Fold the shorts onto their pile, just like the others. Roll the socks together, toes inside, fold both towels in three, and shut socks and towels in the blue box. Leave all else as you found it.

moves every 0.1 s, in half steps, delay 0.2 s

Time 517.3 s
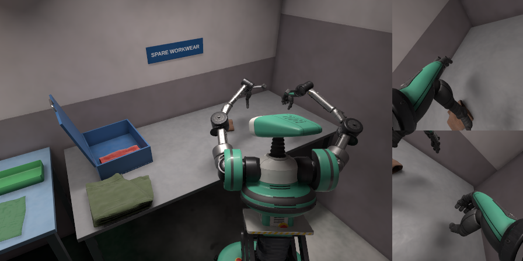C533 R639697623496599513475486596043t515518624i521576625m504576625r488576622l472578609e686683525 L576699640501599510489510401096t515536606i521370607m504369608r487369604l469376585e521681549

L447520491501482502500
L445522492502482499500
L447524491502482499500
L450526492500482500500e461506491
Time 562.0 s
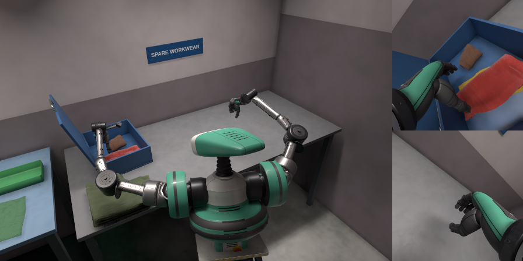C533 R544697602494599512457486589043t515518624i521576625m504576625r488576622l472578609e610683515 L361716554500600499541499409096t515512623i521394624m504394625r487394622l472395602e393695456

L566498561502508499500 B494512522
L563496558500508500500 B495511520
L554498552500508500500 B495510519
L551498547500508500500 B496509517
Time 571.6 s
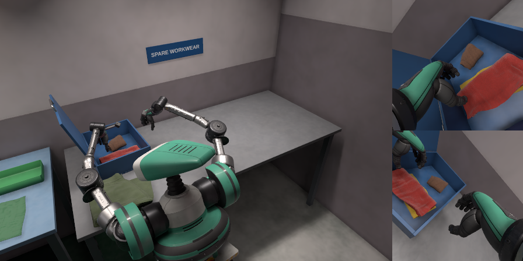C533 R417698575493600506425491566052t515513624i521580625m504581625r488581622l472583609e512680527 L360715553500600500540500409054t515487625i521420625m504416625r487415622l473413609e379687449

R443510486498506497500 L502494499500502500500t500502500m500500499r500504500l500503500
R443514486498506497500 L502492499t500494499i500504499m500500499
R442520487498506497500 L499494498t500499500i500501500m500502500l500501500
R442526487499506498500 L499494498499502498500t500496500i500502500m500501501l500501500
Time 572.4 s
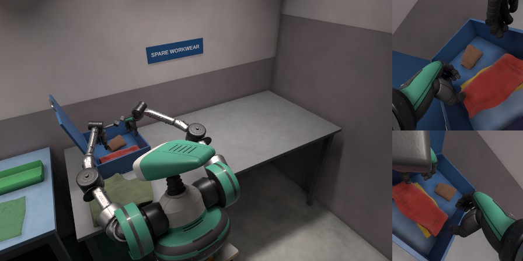C533 R394706569499600502431498572052t515513624i521580625m504581625r488581622l472583609e486681519 L360713553501600499538499408035t515477624i521428625m504425625r488424622l473422609e380687450

R476546497498504497500 L502492499
R483550500498502497500 L502494499
R487554499496502498500 L499494498500502500500
R490554500495502496500 L499496498
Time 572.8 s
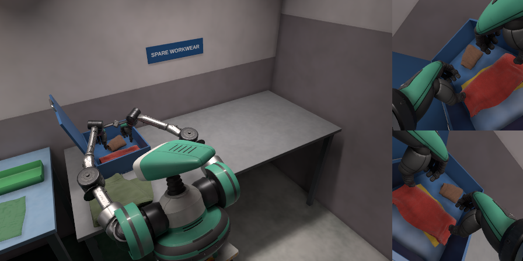C533 R388717568501600500433501574052t515513624i521580625m504581625r488581622l472583609e480685516 L360712553501600498537498407042t515481624i521425625m504425625r488424622l473422609e381686450

R493552500 L500496500500502500500
R494544499498500497500
R498534501498500497500 L500496497
R500518500
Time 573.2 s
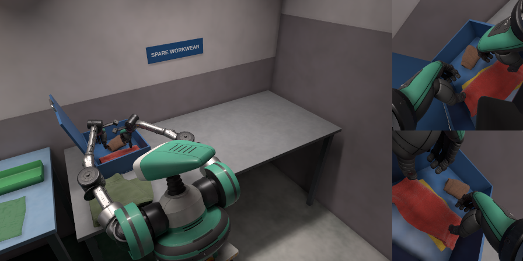C533 R386726568503600497434504575052t515513624i521580625m504581625r488581622l472583609e477690515 L359712553501600498536498407042t515482624i521425625m504425625r488424622l473422609e381686450

L499498498
hold
hold
hold
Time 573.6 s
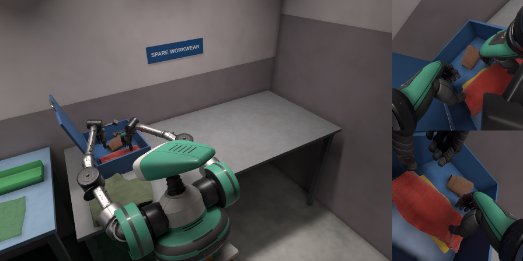C533 R386730568504600496434505575052t515513624i521580625m504581625r488581622l472583609e476691515 L359711552501600498536498407042t515482624i521425625m504425625r488424622l473422609e381686450

hold
R499498498
hold
R498498497
R499498498
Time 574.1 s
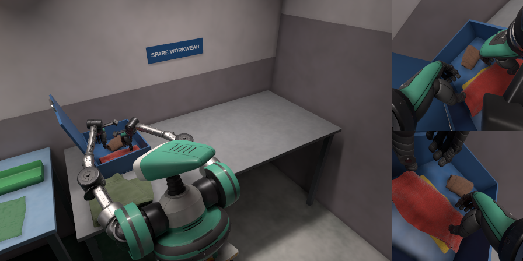C533 R386730568504600496434505575052t515513624i521580625m504581625r488581622l472583609e476691514 L359711553501600498536498407042t515482624i521425625m504425625r488424622l473422609e381686450

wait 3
R500500500
R500502500
R500506500
R500508500497502500500
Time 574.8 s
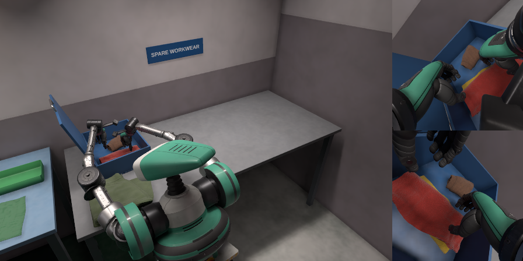C533 R386730568504600496434505575052t515513624i521580625m504581625r488581622l472583609e475691514 L359711553501600498536498407042t515482624i521425625m504425625r488424622l473422609e381686450

R500510500
R500512500
R500512500
R501510502499500498500
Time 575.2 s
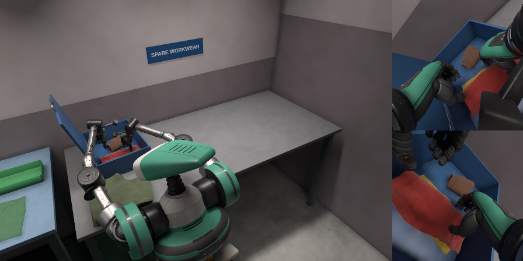C533 R385732568504600495435507575052t515513624i521580625m504581625r488581622l472583609e475692514 L359711553501600498536498407042t515482624i521425625m504425625r488424622l473422609e381686450

R500510500
R499510498
R500512500499500498500
R501512502
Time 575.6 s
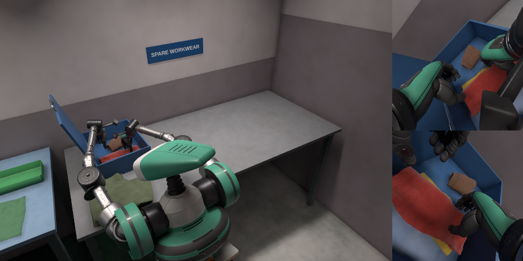C533 R385735568505600494435507575052t515513624i521580625m504581625r488581622l472583609e474693513 L359711553501600498536498407042t515482624i521425625m504425625r488424622l473422609e381686450

R500512500497500500500
R502512499
R500512497499500498500
R502510499499500498500
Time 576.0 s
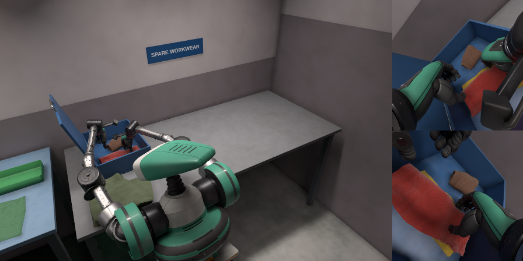C533 R385737569505600493435509575053t515513624i521580625m504581625r488581622l472583609e473694513 L359711553501600498536498407042t515482624i521425625m504425625r488424622l473422609e381686450

R499510498499500498500
R500510500499500498500
R500510500t501499501
R500508500
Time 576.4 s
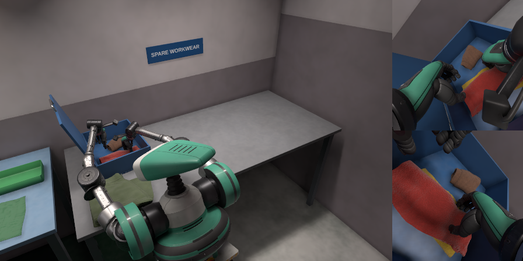C533 R386739568507599492435510575052t514513624i521580625m504581625r488581622l472583609e472695511 L359711553500600498536498407042t515482624i521425625m504425625r488424622l473422609e381686450

hold
Rt501498500
R500500500
hold
hold
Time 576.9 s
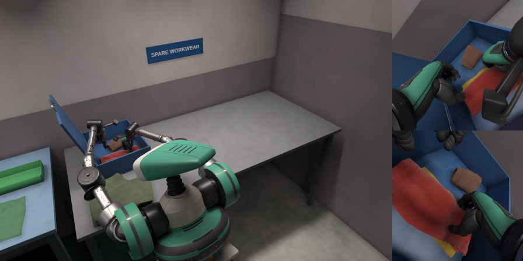C533 R386740568507599492435511575052t515514625i521580625m504581625r488581622l472583609e471695511 L359711552501600498536498407042t515482624i521425625m504425625r488424622l473422609e381686450

hold
Rt500497500
hold
R499500498 L500496500
R499498498e507504510 Le497504500
Re511508519 L502494499e494510502
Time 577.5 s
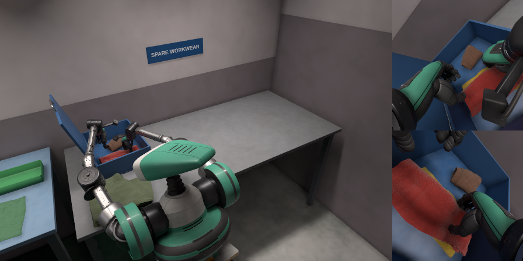C533 R386739568507599492435511575053t515513624i521580625m504581625r488581622l472583609e471695511 L359711553501600498536498407042t515482624i521425625m504425625r488424622l473422609e381686450

R500500500e514516527 Le490518503
Re517520530 Le491520504
Re515524531 Le490526507
Re515526531 Le491530509
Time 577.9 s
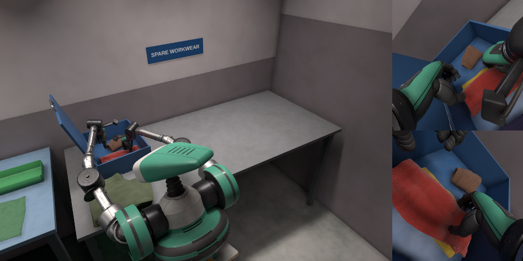C533 R386739568507599492435511575054t515512624i521580625m504581625r488581622l472583609e473698515 L359711552500600498536498407042t515482624i521425625m504425625r488424622l473422609e379689451

Re511528529 L500496500e493530510
R500498500t501499500e507526524 L500498500e495528511
Re507524520 Le497524510
R502500499t501500500 L502498499
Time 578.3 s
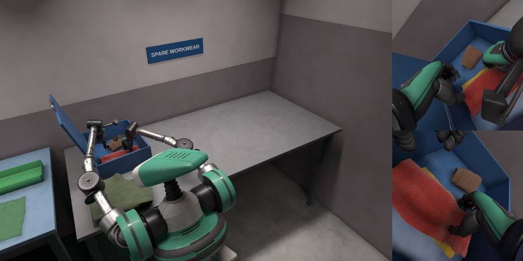C533 R385740568507599492435511575054t515511624i521580625m504581625r488581622l472583609e475704521 L359711553501600498536498407042t515482624i521425625m504425625r488424622l473422609e378695453

Re503514510 L500502500e499514506
Rt500501501
L500506500
hold
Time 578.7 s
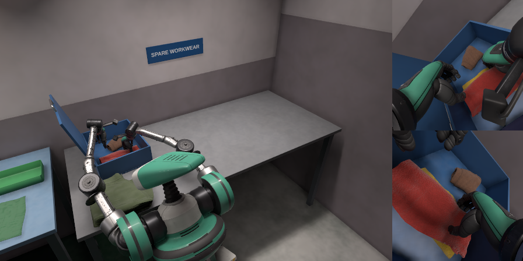C533 R386739568507599491435511575053t515512625i521580625m504581625r488581622l472583609e475706523 L359711552500600498536498407042t515482624i521425625m504425625r488424622l473422609e377698454

hold
hold
Rt501500500 L500502500
R498504501500500500500
R497506500499498498500t501500499 L500500500
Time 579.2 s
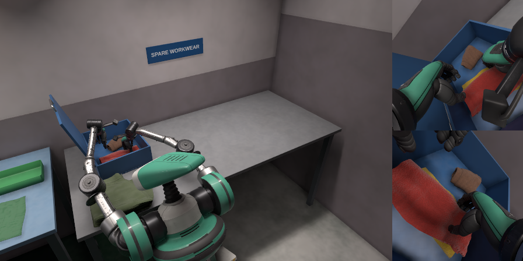C533 R386739568507599492435511575053t515513625i521580625m504581625r488581622l472583609e476706523 L359711552500600498536498407042t515482624i521425625m504425625r488424622l473422609e377698454

R497508500497498495500
R497508500495500496500
R498506501495500496500
R500504500495500496500
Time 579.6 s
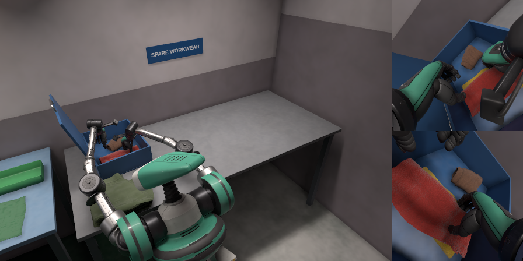C533 R386740568509599490435514574054t515512624i521580625m504581625r488581622l472583609e472706521 L359711553500600498536498407042t515482624i521425625m504425625r488424622l473422609e377698454

R500504500
hold
Rt500501501
hold
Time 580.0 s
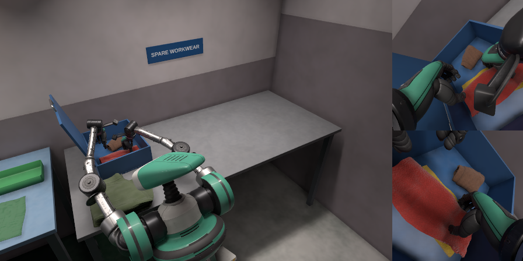C533 R386740568511598487435517574053t515513624i521581625m504581625r488581622l472583609e470706518 L359711553500600498536498407042t515482624i521425625m504425625r488424622l473422609e377698454

hold
R498502497t500506500i500494500m500494500r500494500l500494500
R499502496499500498500t500511500i500489500m500489500r500489500l500488500
R501502494498500497500t501512500i500489500m500489500r500489500
R502502496498500497500t501508499i500498500m500499499r500495500l500496500
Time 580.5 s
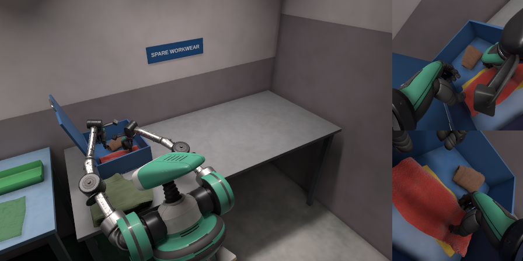C533 R386740568512598486435518574045t514516625i521575625m504575626r488576622l472577609e469706518 L359711552500600498536498407042t515482624i521425625m504425625r488424622l473422609e377698454

R502502496498500497500t502522495i500492498m500496498r500495500l500496500
R502504496496500498500t504533490i500485496m500492498r500496500l500496500
R502502496496500498500t504531490i499485496m500491498
R502502496498500497500t502519493i499490498m500493499r500496500l500496500
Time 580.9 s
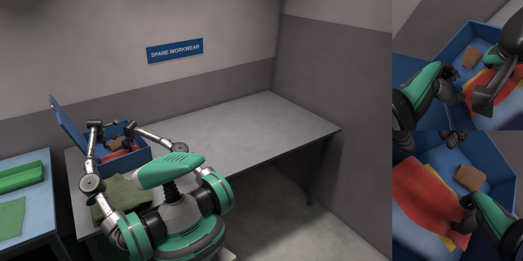C533 R387740567514598484436521574018t515533622i521564624m504568624r488568622l472570609e468706517 L359711552500600498536498407042t515482624i521425625m504425625r488424622l473422609e377698454

R502502496t501509497i500493499m500496500r500495500l500495500
R500504497499500498500t500503500i500495500m500498501
R502504499t500500501i500496500r500496500l500496500
Rt499499501i500497500r500496500
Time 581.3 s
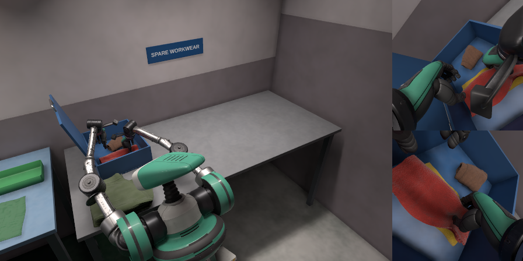C533 R387740566516597483436523573011t516538621i521564624m504564624r488563622l472564609e467706516 L359711553500600498536498407042t515482624i521425625m504425625r488424622l473422609e377698454

Rt499498501l500497500
Rt499497501i500498499
Rt499496501m500499500
Rt500500501i500497499m500498500r500499500
R502502499501500502500t501510497i500492498m500496499
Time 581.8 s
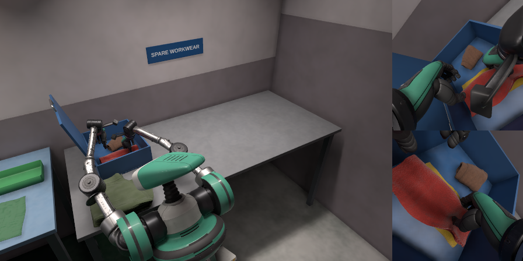C533 R387740566516597482436524573013t516535623i521563625m504563625r488559622l472561609e467706516 L359711553500600498536498407042t515482624i521425625m504425625r488424622l473422609e377698454

R503502498502500503500t502521492i500487496m501493498
R505502497503500505500t503525489i499484495m501492497r500498500l501499500
R503502498505500504500m501492497
R502502496505500504500t502524489i499484495m500492497l500498500
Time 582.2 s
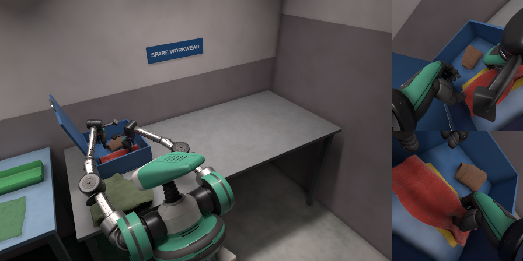C533 R388739565514598484435521574008t516538622i521561625m504561625r487558622l472560609e471706519 L359711553500600498536498407042t515482624i521425625m504425625r488424622l473422609e377698454

R504502495503500505500t503525488m500491497r500498499
R504504495503500505500i499483494r500498499l500498500
R505504497r500497500
R503504498501500502500t503526488i499482493
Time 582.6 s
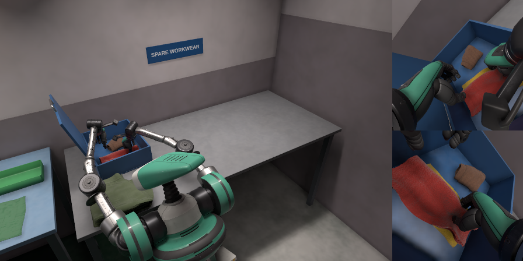C533 R388739565511599487435517574007t516538622i521561625m504560625r487557622l472558609e476706523 L359711553500600498536498407042t515482624i521425625m504425625r488424622l473422609e377698454

Rm500491496l500499500
R502504499
Rl500499500
hold
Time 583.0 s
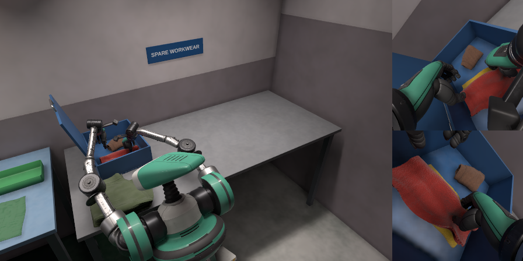C533 R388739565510599488435516574007t515539622i519561625m503560625r487556622l472556609e477706524 L359711552500600498536498407042t515482624i521425625m504425625r488424622l473422609e377698454

hold
R502502499503502500500
R502502499504502502500
R502502499505500504500
R502502499505500504500
R502502499506500505500
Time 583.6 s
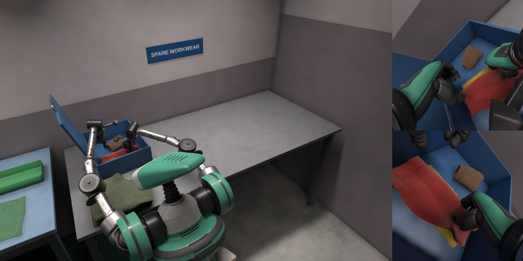C533 R388739564508599491435512575007t515539622i519561625m503560625r487556622l472556609e479706525 L359711553500600498536498407042t515482624i521425625m504425625r488424622l473422609e377698454

R503500500507500507500m501490497
R503500500509500506500
R503500500509502506500r500498499
R502500499507502507500t503526488i501481493m501490496l500499500
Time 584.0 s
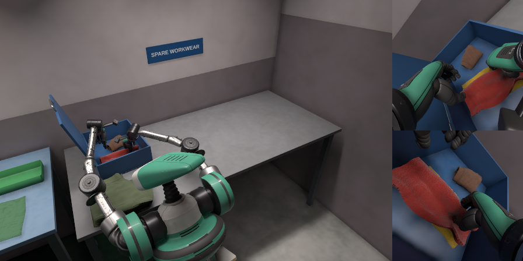C533 R388739565505600495434507575007t515539622i519561625m503560626r487556622l472556609e483706527 L359711552500600498536498407042t515482624i521425625m504425625r488424622l473422609e377698454

R502500499509500509500
R502500499509500509500t503527488
R502500499507500507500i498481493
R502500499507500507500m501489495r500498500
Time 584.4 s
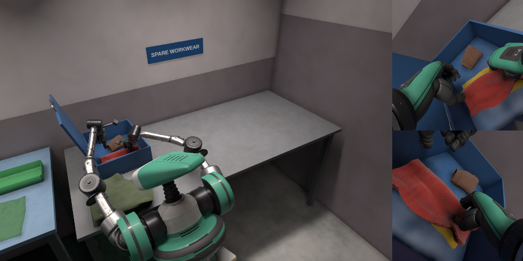C533 R388738565499600501434499575007t516539623i522561626m503560626r487555622l472555609e487706529 L359711553500600498536498407042t515482624i521425625m504425625r488424622l473422609e377698454

R502500499509500506500t503527487i498480492l500499500
R502500499509500506500t503527487i499479492
R500498500507500507500r501498499
hold
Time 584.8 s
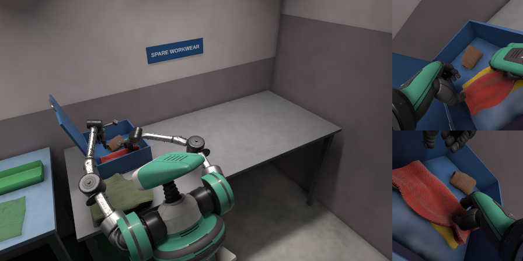C533 R388738564495600507434492575006t516539623i521561626m503560626r487554622l472555609e490706531 L359711552500600498536498407042t515482624i521425625m504425625r488424622l473422609e377698454

R500500500505500504500
hold
Rr500498500
hold
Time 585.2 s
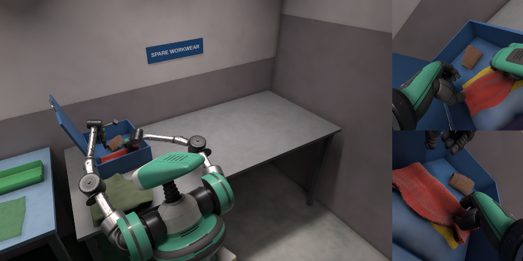C533 R388738564492599510435488575006t516539623i521561626m503560626r488554622l472554609e492706531 L359711553500600498536498407042t515482624i521425625m504425625r488424622l473422609e377698454

hold
L500508500
Rm501488495 L500516500497498500500
L500526503496498498500
L500530503495498496500
Rt503528487 L500536503493498497500
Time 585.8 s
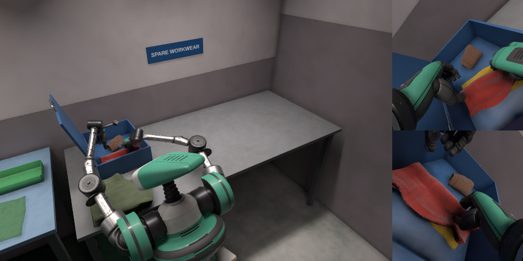C533 R388738564492599510435488575006t516539623i521561626m503560626r487554623l472554609e492706531 L359714553501600497537497407042t515482624i521425625m504425625r488424622l473422609e377699455

Rl500499500 L500540503493496497500
Rr500498499 L501542504493496497500
Ri499478492 L500542503493498497500
L501542502492498496500
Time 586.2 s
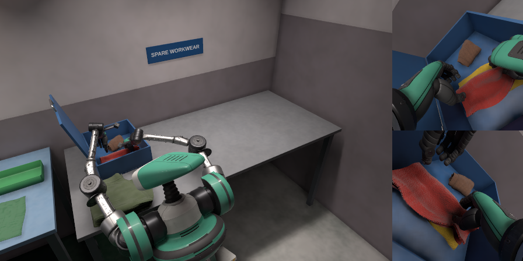C533 R388738564492599510435488575006t516540623i521562626m503560626r487554623l472554609e492706531 L359721553503600493538492408042t515482624i521425625m504425625r488424622l473422609e377702456

Ri498478491 L500542503492498496500
Rt503529486m501487495r500497499l500499500 L500538503493498497500
Rt503529486 L501534502493498497500
Ri500478491 L501528502
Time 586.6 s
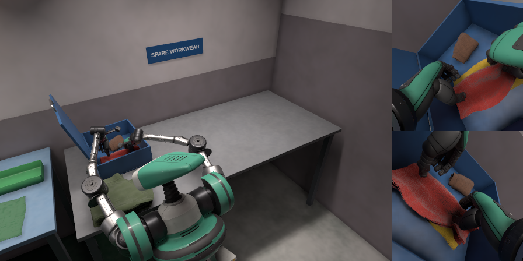C533 R388738565492599510435488575006t516539623i520561627m503560626r487553622l472553609e492706531 L359729554506599488539486409042t515482624i521425625m504425625r488424622l473422609e378705458

Rm501488494 L501520502496498498500
L501512502
hold
hold
